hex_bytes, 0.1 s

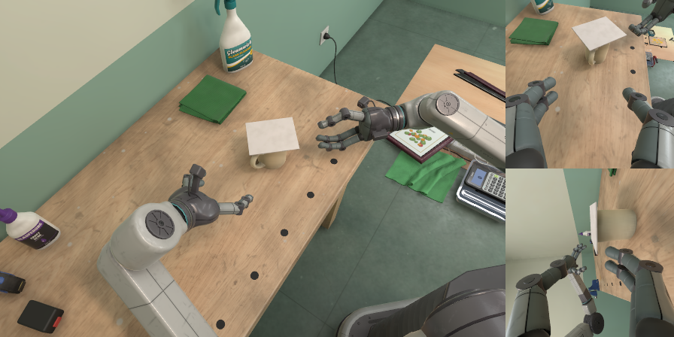R 126 609 475, -99 8 -14, 8 100 1, 45, tips 0 -32 146, 12 30 147, -12 30 147. L -105 591 324, 34 66 67, 89 0 -45, 98, tips 0 58 146, 12 -57 147, -12 -57 147. Camera 726, -6 84 53, 100 7 0

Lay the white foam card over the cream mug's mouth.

8037957587B480580290D800800800800800800800800800800800800800800800374800800800800800800800800800
